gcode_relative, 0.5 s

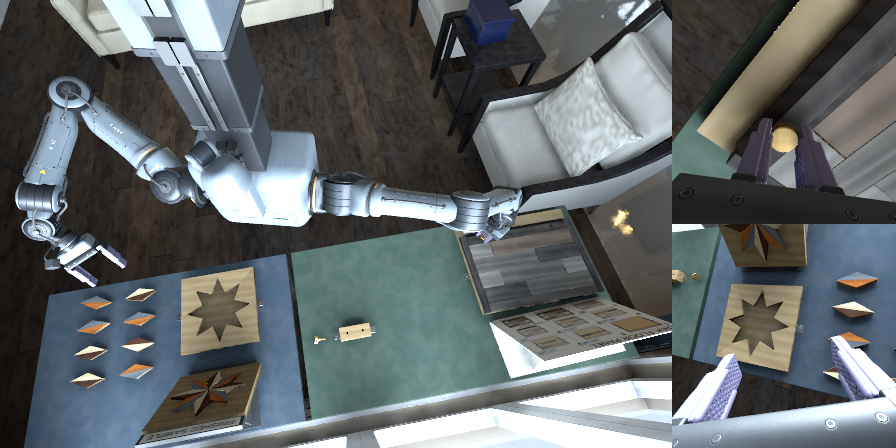R 294 -436 342, 35 45 -82, 56 -80 -20, 94. L -38 780 57, 0 0 -100, 68 73 0, 26. Base. Camera 520 306 1331, -40 -7 -91, -10 99 -4

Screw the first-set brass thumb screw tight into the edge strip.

T2 G91 G1 X-0.1 Y-0.3 Z-0.3 A0.0 B-0.2 C-59.1 S0.4
